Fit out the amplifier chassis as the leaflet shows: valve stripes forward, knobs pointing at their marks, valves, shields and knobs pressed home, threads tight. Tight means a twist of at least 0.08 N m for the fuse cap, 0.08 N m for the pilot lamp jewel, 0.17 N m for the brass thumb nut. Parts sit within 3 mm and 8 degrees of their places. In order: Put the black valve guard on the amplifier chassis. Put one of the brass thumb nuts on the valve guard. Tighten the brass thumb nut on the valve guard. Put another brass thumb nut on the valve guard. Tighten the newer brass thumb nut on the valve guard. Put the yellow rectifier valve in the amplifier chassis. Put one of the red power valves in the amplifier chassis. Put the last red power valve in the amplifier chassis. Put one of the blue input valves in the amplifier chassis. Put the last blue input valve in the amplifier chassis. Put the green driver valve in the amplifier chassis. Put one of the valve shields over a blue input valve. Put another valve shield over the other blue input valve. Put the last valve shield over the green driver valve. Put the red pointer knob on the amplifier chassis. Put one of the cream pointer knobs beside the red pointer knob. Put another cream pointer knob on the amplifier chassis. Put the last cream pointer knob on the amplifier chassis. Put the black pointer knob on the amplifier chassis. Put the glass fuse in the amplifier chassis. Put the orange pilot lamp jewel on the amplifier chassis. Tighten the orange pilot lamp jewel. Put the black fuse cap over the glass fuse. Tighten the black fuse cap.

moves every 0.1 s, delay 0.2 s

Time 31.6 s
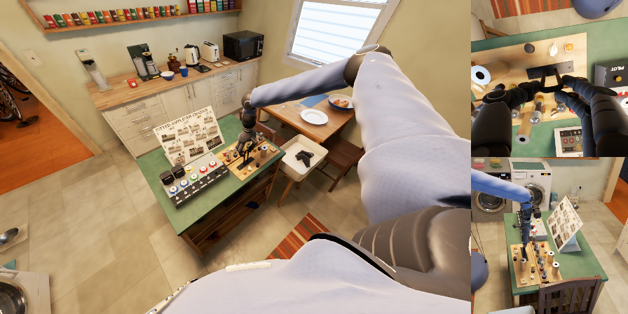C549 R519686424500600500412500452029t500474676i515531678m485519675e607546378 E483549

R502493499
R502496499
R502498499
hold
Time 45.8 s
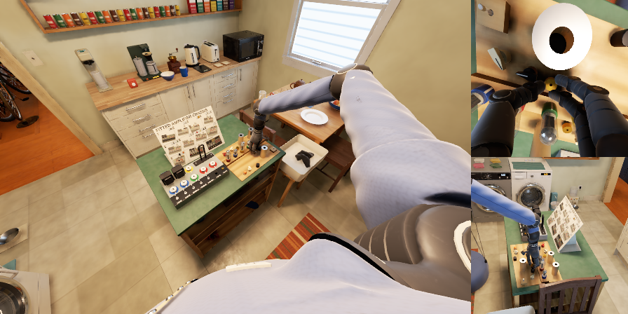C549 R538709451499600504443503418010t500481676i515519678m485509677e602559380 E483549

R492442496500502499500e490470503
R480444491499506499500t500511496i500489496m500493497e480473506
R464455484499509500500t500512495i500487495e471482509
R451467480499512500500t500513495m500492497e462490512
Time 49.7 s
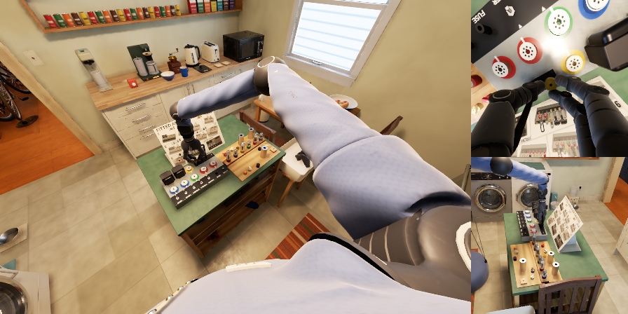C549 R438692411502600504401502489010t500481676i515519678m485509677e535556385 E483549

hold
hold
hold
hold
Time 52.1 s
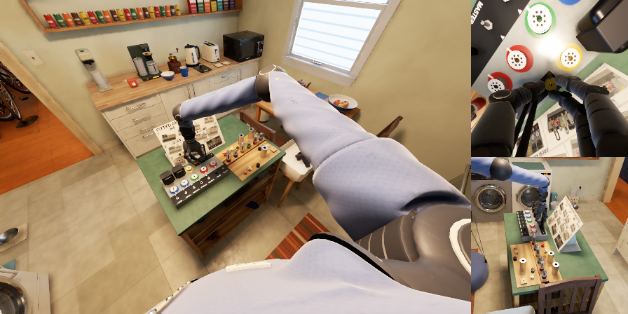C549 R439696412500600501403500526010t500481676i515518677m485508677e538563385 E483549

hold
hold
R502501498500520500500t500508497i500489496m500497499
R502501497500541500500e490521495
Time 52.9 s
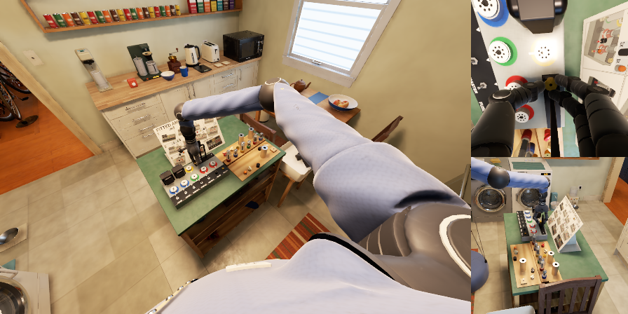C549 R439696410500600501454499589010t500481676i515519677m485509678e542574384 E483549

hold
Ri500485494m500494497
Rt500509497i500489496m500495498
Rt500503499i500496499m500499500
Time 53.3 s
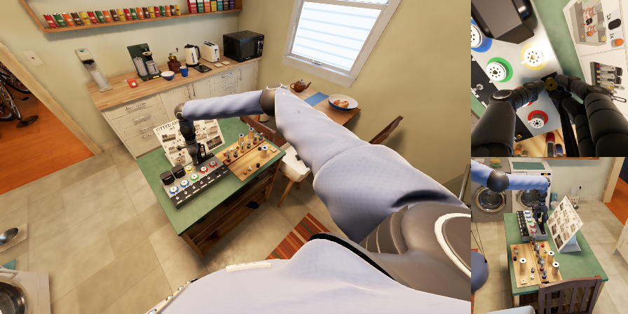C549 R439696410500600501480499598010t500482676i515519678m485508677e543577384 E483549

Rt500499500i500501500m500501500
R502501499500498500500t500498500i500502500m500502500
R501501499500495500500t500497500i500503500m500503500e480498498
R499499499500481500500t500496500i500503500m500504500
R498496499500466500500t500495500i500505500m500515500
R499497499500457500500t500497500i500503500m500516500
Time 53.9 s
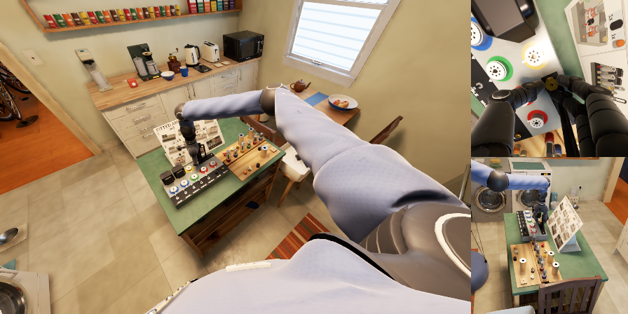C549 R439696410500600501477499597015t500479676i515522678m485511678e543576384 E483549

R500498499500454501500i500499500m500515500e476486499
R502500499500453500500i500498500m500504500
R502499501500454500500m500498500
R502501500500454500500t500499500e476488497
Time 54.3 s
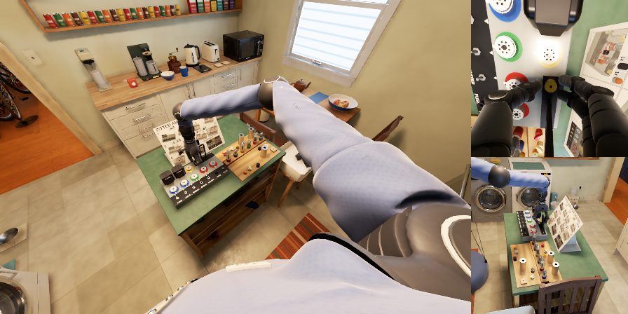C549 R438695410500600500428500569029t500475676i515526678m485527678e540570385 E483549

R502500500500456501500
R502501500500465501500
R502502500500478500500
R502502500500490500500
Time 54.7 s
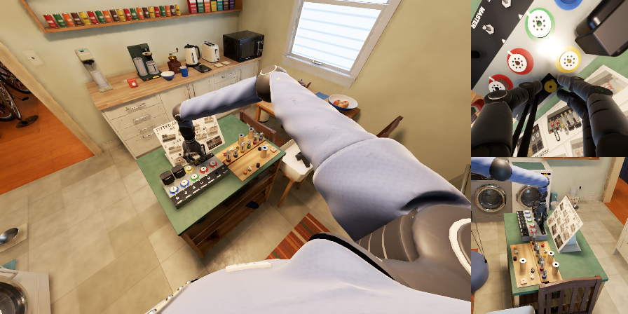C549 R438695410500600500400500510028t500474676i515524678m485525678e538562385 E483549

R502502499500497500500
hold
hold
Rt500503500i500496500m500497500
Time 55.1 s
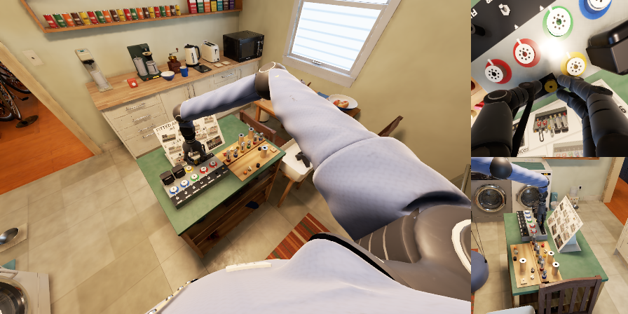C549 R439696411499600500401500489028t500474676i515524678m485525678e537560385 E483549

Rt500504500i500495500m500496500
Rt500504500i500495500m500496500
Rt500504500i500495500m500496500
Rt500504500i500495500m500496500
Rt500504500i500495500m500496500
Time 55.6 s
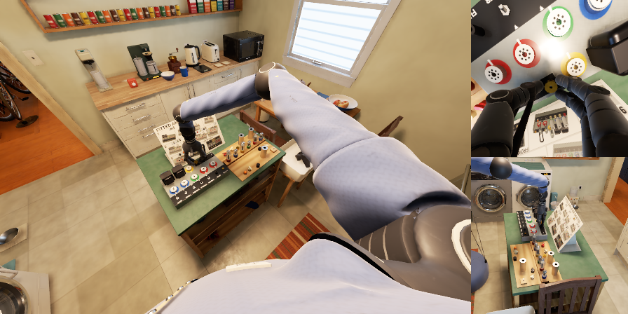C549 R439696411500600500401500489020t500478676i515520678m485521678e537560385 E483549

Rt500499501i500500499m500496501
Rt500501500i500498499m500501500
Rt500506498i500494498m500497499
Rt500511496i500491497m500494497
R502500499500503500500i500491497m500493497
R501500498500520500500t500510496i500491497m500493497e487512496
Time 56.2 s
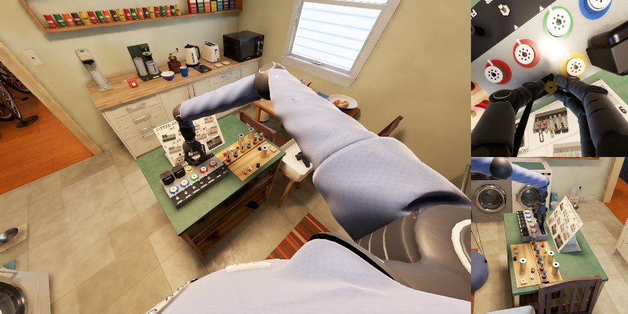C549 R439696411500600500401500489014t500481677i515517678m485518678e537560385 E483549

R501500498500539500500
R501500498500548500500t500510496i500491497m500493498
R501500498500551500500t500512495i500490496e490526496
R501500498500550500500t500513494i500489496m500491497
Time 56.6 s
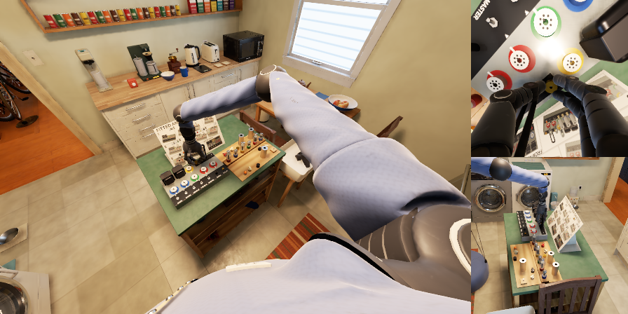C549 R439697410499600500401499517012t500482676i515516678m485516677e538564385 E483549

R500500498500550500500i500488496
R500499498499551500500e486523495
R500500499499548500500
R501500499500530500500
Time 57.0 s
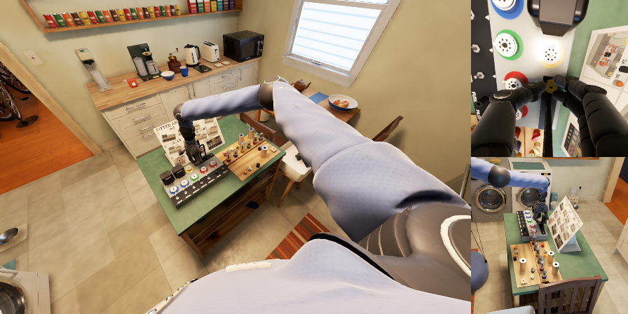C549 R438696410499600501438499579011t500482676i515515678m485516677e541572384 E483549

hold
hold
R501499499500500500500
hold
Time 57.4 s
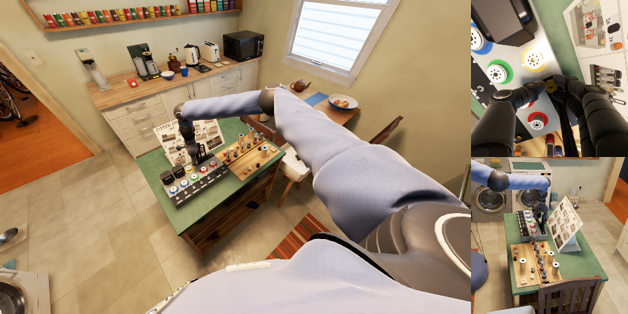C549 R438696410499600500479500598011t500482676i515515678m485516677e542577384 E483549

Rt500510496i500492497m500494498
Rt500504499i500497499m500498499
R502500499500499500500t500499500i500501500m500501500
R502500499500498500500t500498500i500502500m500502500
R502500499500496500500t500497500i500503500m500503500
R502498499500482500500t500496500i500504500m500504500
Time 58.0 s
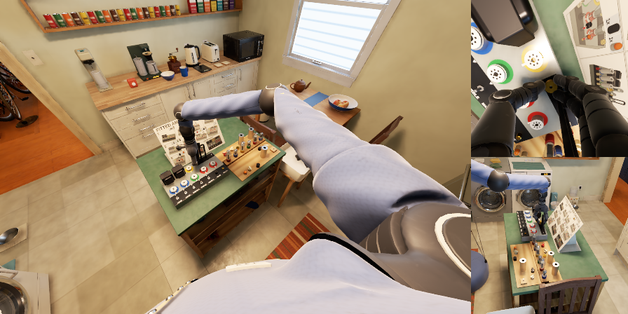C549 R438696410499600500478500598014t500480676i515516678m485517678e542577384 E483549

R502497499500466500500t500495500i500508500m500506500e479488499
R502498499500457500500t500497500i500506499
R502499500501455500500t500498500i500503500
R503500500500454500500e477487498
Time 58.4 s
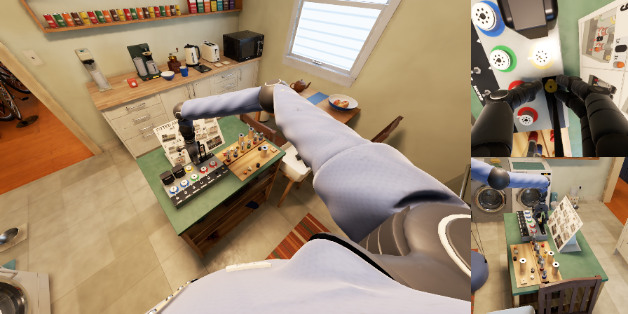C549 R438695410499600500447500585024t500476676i515523678m485522678e542573384 E483549

R502500500500454500500
R502500500500454500500
R502501499500455501500e475488498
R502501500500465501500
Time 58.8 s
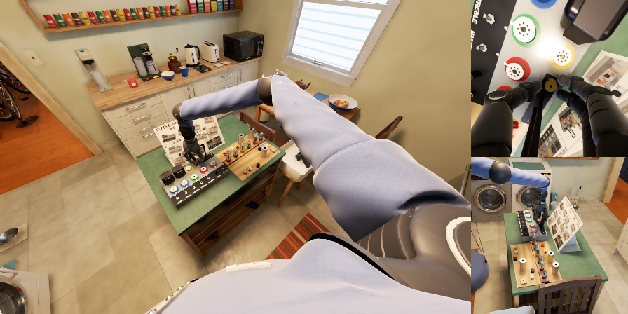C549 R438695410500600500406500534027t500475676i515524678m485524678e539566385 E483549

R502502500500478500500
R502502499500490500500
hold
R502501499
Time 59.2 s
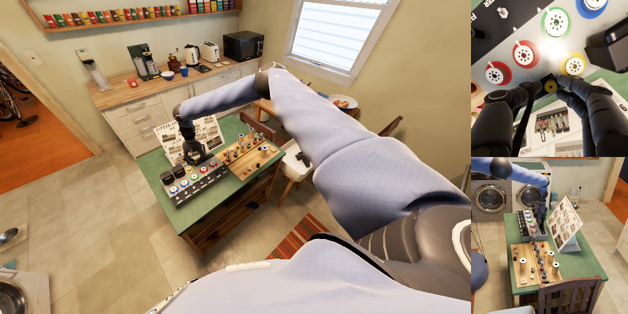C549 R438696411500600500400500490027t500474676i515524678m485524678e537560385 E483549

R502501499500500500500
hold
Rt500504500i500495500m500497501
Rt500505500i500494500m500496501
Ri500494500m500496500
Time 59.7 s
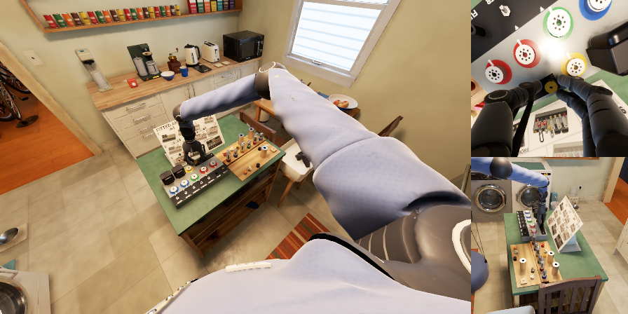C549 R439696410500600500401500489027t500474676i515524678m485524678e537560385 E483549

Rt500505500i500494500m500494500
Rt500505500i500494500m500494500
Rt500505500i500494500m500495500
Rt500503499i500497499m500498499
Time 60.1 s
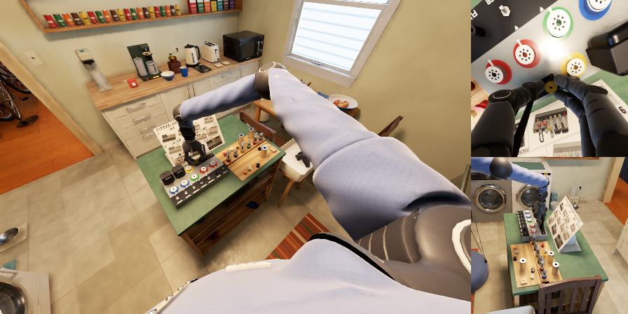C549 R439696410500600500401500489015t500480677i515517679m485519678e537560385 E483549

Rt500508496i500494497m500494497
Rt500513494i500490495m500490495
Rt500514494i500489495m500489496
R501500499500503500500t500514494i500488495m500489496
R501500499500520500500i500489496
R501500498500539500500e489523497
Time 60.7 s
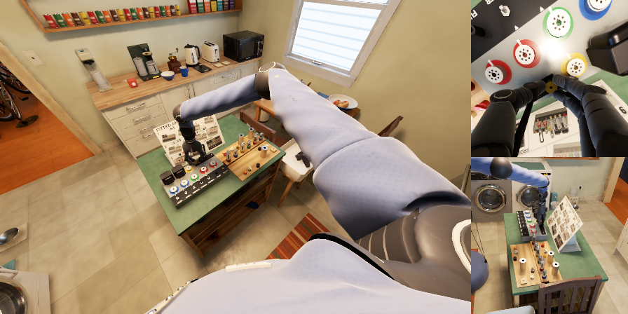C549 R439696410500600500401500489011t500482676i515515678m485517678e537560385 E483549

R501500498500549500500
R501500498500551500500e490525496
R501500498500551500500
R500500498500550500500
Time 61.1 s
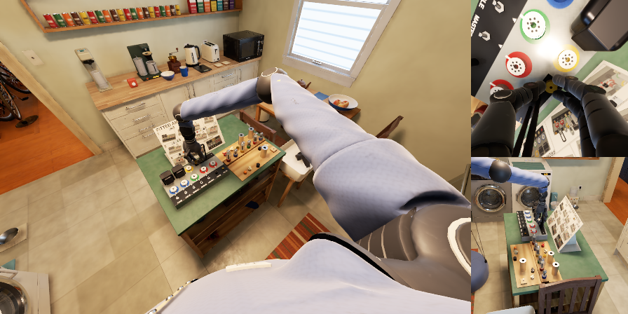C549 R438696410499600500406499535011t500482676i515515678m485517678e539565385 E483549

R500499498500550500500e486523495
R500500499500547500500
R501500499500530500500
hold
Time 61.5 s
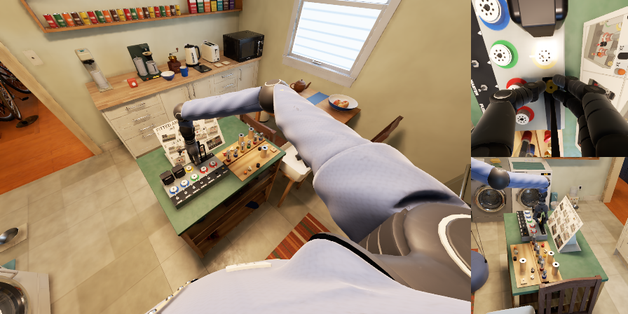C549 R438696410499600500454499589011t500483676i515515678m485517678e542574384 E483549

R502500499500502500500
hold
hold
R502499499500499500500t500510496i500492497m500492497
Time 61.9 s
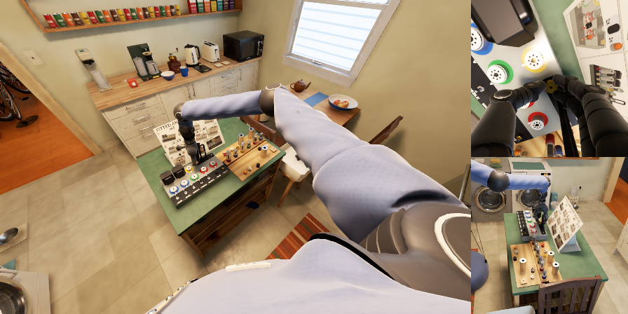C549 R438696410499600500480499598011t500482676i515515678m485517678e542577384 E483549

Rt500504499i500497499m500497499
R502500499500498500500t500499500i500501500m500501500
R502500499500496500500t500498500i500502500m500502500
R502499499500482500500t500497500i500503500m500503500
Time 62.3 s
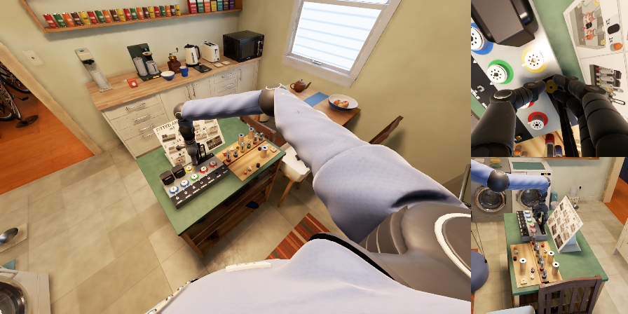C549 R438696410499600500479499598011t500482676i515515678m485517678e542577384 E483549

R502498499500466500500t500496500i500504500m500504500e478488499
R502498500500457500500t500495500i500508499m500506500
R502499500500454500500i500506499m500504500
R502500499500454500500m500502500e477487498
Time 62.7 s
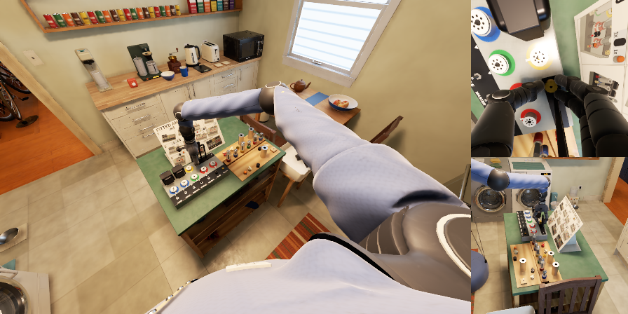C549 R438696410499600500455500589019t500479676i515519679m485521678e542574384 E483549

R502500500500454500500t500499500i500501500
R502499501501454500500
R502500500500455501500e476488498
R502501500500465501500
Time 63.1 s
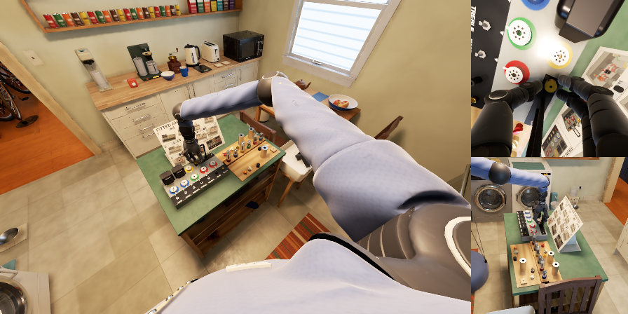C549 R438695410500600500409500542027t500475676i515525678m485524678e539566385 E483549

R502503499500478500500
R502503499500490500500
R502502499500497500500
hold
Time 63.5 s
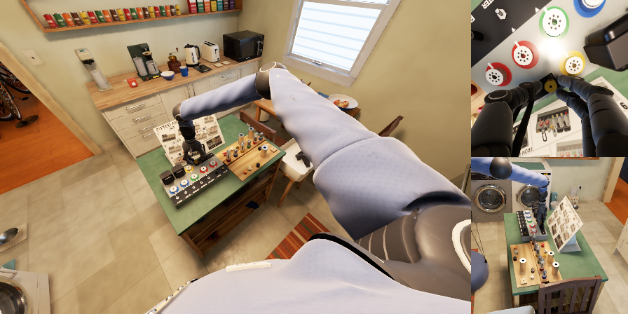C549 R438695411499600500400500492027t500475677i515525678m485524678e537560385 E483549

hold
Rt500505500i500496500m500495500
R501500499
Rt500505500i500496500m500495500
Rt500505500i500496500m500495500
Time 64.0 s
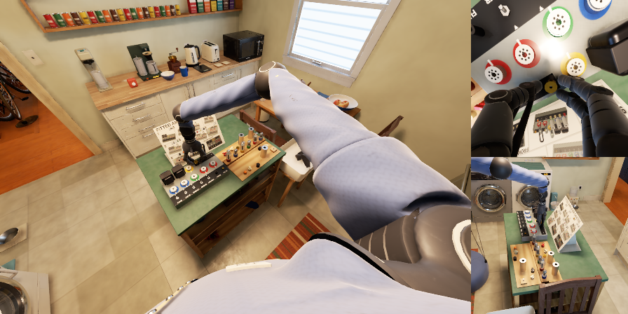C549 R438696410500600500401500489026t500476676i515524678m485523678e537560385 E483549

Rt500499500i500496500m500495500
Rt500499500i500496500m500495500
Ri500496500m500500499
Ri500495500
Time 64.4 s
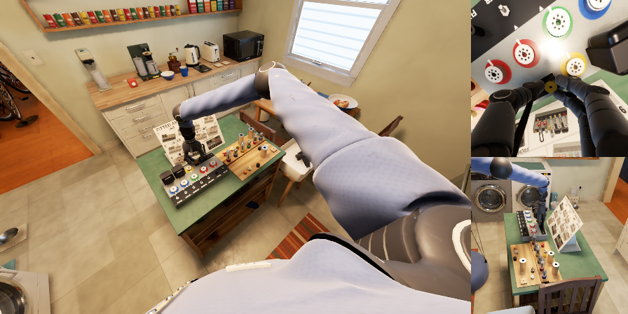C549 R438695411500600500401500490016t500479677i515518678m485517679e537560385 E483549

Ri500499500
Rt500506498i500498499m500494499
Rt500512496i500494497m500490498
Rt500515494i500490496m500487496
R502500499500511500500t500509496i500493497m500491497
R502500498500530500500
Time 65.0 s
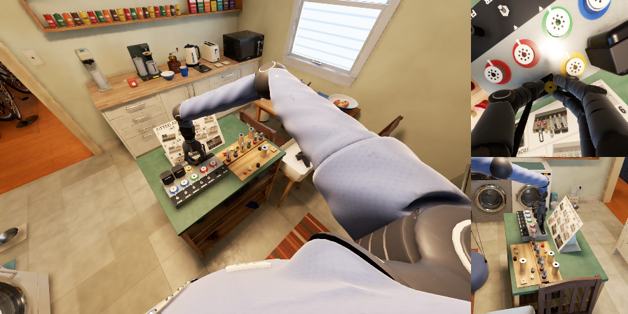C549 R438695411500600500401500490013t500480676i515516678m485516678e537560385 E483549

R501500498500545500500i500494498e491524496
R501500498500550500500t500510496m500491496
R501500497500550500500t500512495i500492497m500489496
R501500497499550500500t500513495i500491497m500489496e489524495
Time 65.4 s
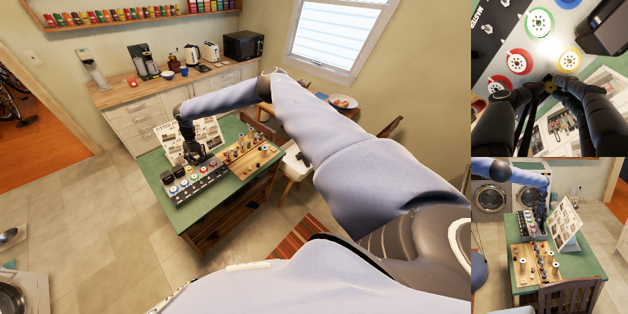C549 R438696410499600500404499527012t500481676i515515677m485516678e539565385 E483549

R501500498499551500500
R500500498500550499500m500488495
R501500498500540499500e483516495
R501500498500520500500
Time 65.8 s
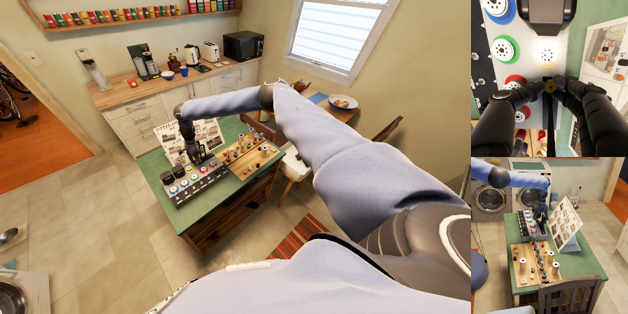C549 R438696410499600500446499584011t500481676i515514677m485516678e542574384 E483549

hold
hold
Rt500509497i500493498m500491497
R501500498500498500500t500503499i500498499m500497499
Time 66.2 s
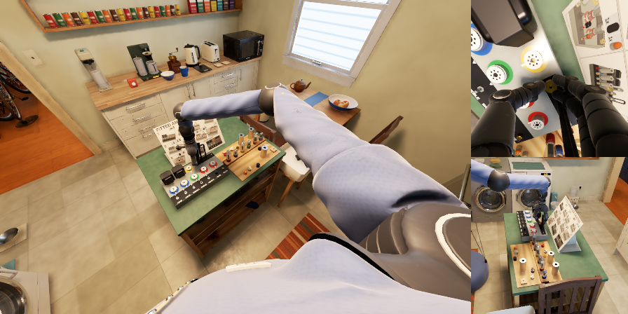C549 R438696410500600501480499598011t500481676i515514677m485516678e542576384 E483549

Rt500499500i500501500m500501500
R501500498500495500500t500498500i500502500m500502500
R502499499500481500500t500497500i500503500m500503500
R502498499500465500500t500496500i500503500m500503500
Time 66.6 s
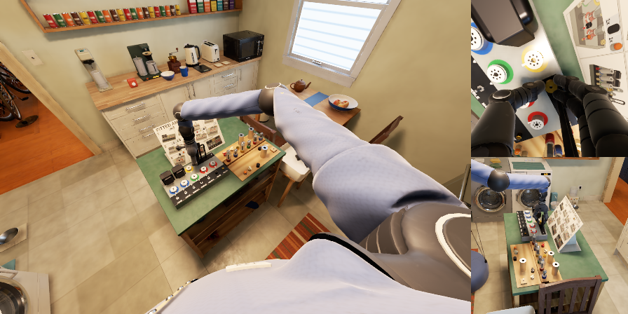C549 R438696410500600501478499598014t500480676i515516678m485517678e542576384 E483549

R502498500500457500500t500496500i500507500m500506500
R503499500500455500500i500506500m500506499e478486499
R502499500500454501500t500498500i500504500
R502500500500453501500m500501500
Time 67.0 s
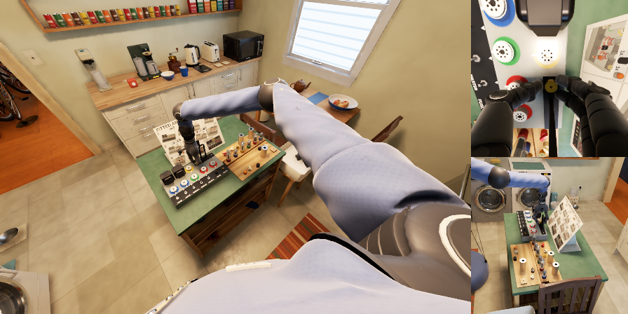C549 R438695410500600501435499576024t500476676i515522678m485523678e541572384 E483549

R502500500500453500500e476487497
R502500500500455500500
R501501500500466500500
R502504499500478500500
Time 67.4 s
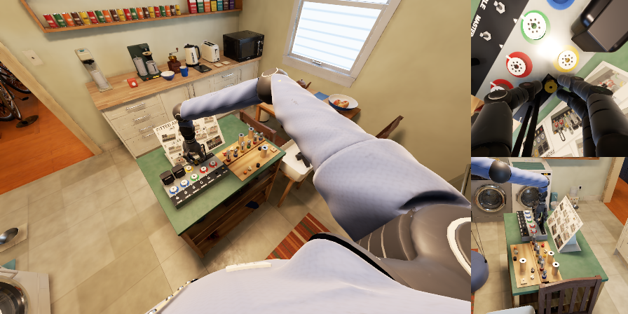C549 R438695410500600500402500517028t500475676i515524678m485525678e539565385 E483549

R502502500500490500500
R502500500500497500500
R502500499
hold
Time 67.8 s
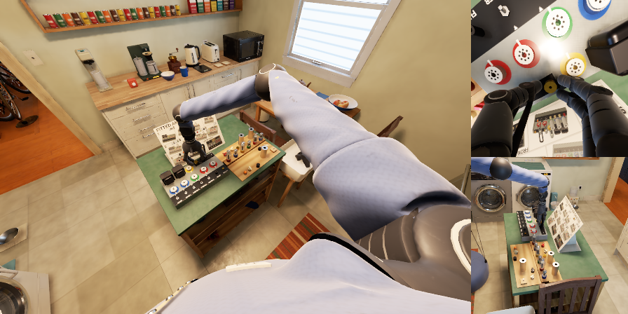C549 R438696410500600500401500489028t500475676i515524678m485525678e537561385 E483549

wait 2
Rt500504500i500495500m500495500
hold
Rt500504500i500495500m500495500
Rt500504500i500495500m500495500
Rt500504500i500495500m500495500
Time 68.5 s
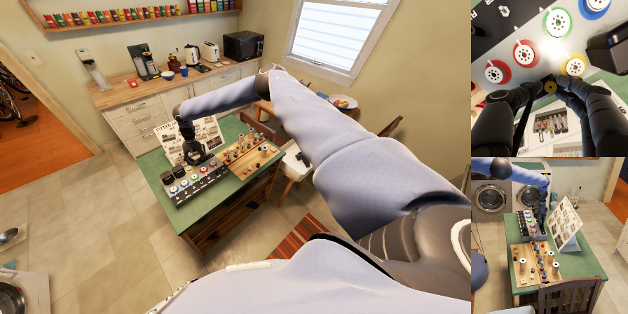C549 R438696410500600500401500490021t500477676i515521678m485521678e537561385 E483549

Rt500499500i500495500m500495500
Ri500498500m500500499
Rt500506498i500497498m500496498
Rt500513496i500494497m500492497
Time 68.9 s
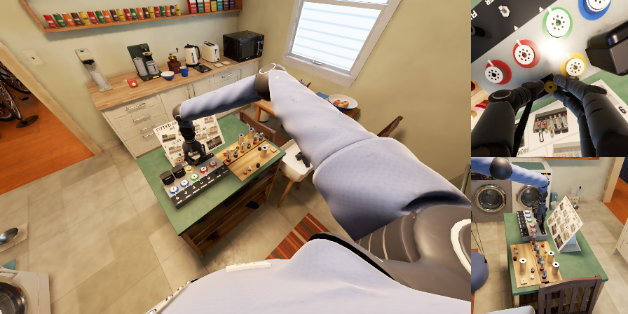C549 R438696410500600500401500490016t500479677i515516679m485518679e537561385 E483549

Rt500512496i500494497
R501500499500511500500i500494498e484507496
R501500498500530500500m500492497
R501500498500545500500
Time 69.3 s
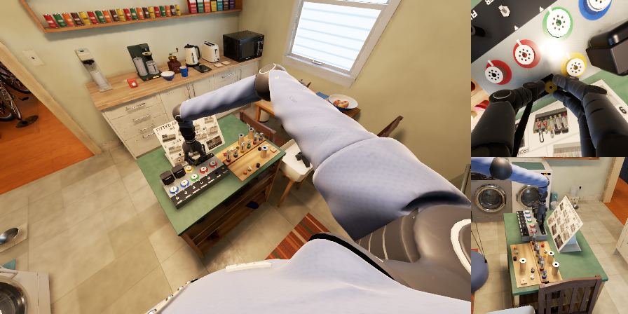C549 R438696410500600500400500491012t500481676i515515677m485517678e537561385 E483549

R501500498500550500500t500511496i500493498m500491497e491527496
R501500498500550500500t500513495i500492497m500490496
R500500498500550500500i500491497m500489496e489523495
R500500498500551500500t500514495m500488496
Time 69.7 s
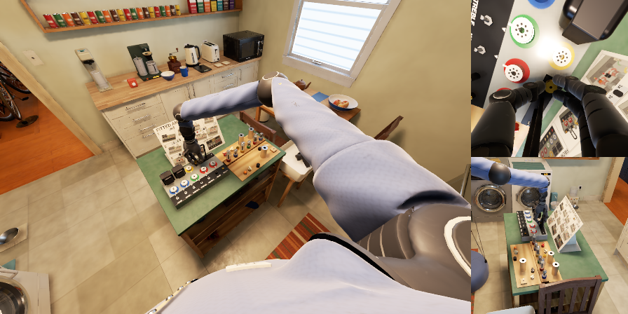C549 R438696410499600500414499552012t500481676i515515678m485517678e539567385 E483549

R500500498500551500500
R501500498500539500500e485518495
R501501499500519500500
R501500499
